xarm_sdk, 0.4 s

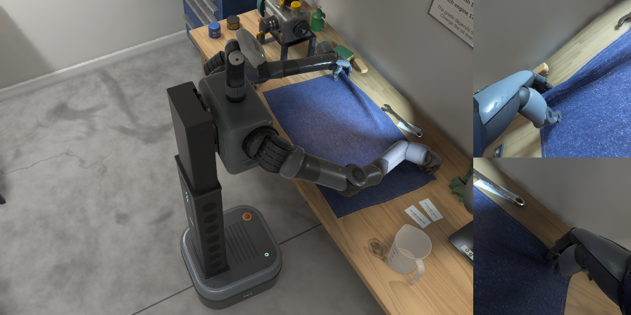R 764 -269 16, 3 1 -100, 100 5 3, 0, tips 15 48 119, 24 57 124, 6 59 124, -13 54 121. L 742 343 16, 1 0 -100, -100 -5 -1, 38, tips 17 -25 123, 26 -78 125, 6 -81 124, -16 -84 121. Base. Camera -366 -997 1577, 23 56 -80, 92 -40 -2
right.set_servo_cartesian([764.3, -269.3, 15.8, 178.3, -0.7, 92.9])
right.set_gripper_position(0)
right.move_thumb(14.8, 48.0, 119.2)
right.move_index(24.4, 57.4, 123.9)
right.move_middle(5.6, 59.4, 123.6)
right.move_ring(-13.2, 54.2, 121.4)
left.set_servo_cartesian([742.3, 343.0, 16.4, -179.4, 0.2, -87.0])
left.set_gripper_position(337)
left.move_thumb(17.2, -25.2, 123.1)
left.move_index(26.4, -78.3, 124.5)
left.move_middle(5.6, -81.2, 123.8)
left.move_ring(-15.9, -83.6, 120.9)
base.move(0.0, 0.0, 0.0)

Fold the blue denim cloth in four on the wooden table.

right.set_servo_cartesian([765.2, -269.1, 13.8, 178.5, -0.6, 92.8])
right.move_thumb(21.0, 71.1, 106.1)
right.move_index(22.5, 38.2, 115.0)
right.move_middle(5.6, 49.8, 119.5)
right.move_ring(-13.3, 54.0, 121.3)
left.set_servo_cartesian([740.6, 343.8, 8.2, -180.0, 0.2, -86.9])
left.set_gripper_position(262)
left.move_thumb(17.3, -24.5, 122.8)
left.move_index(25.6, -70.6, 123.5)
left.move_middle(5.6, -70.6, 123.6)
left.move_ring(-14.5, -67.9, 120.9)
base.move(-0.1, 0.0, 0.0)
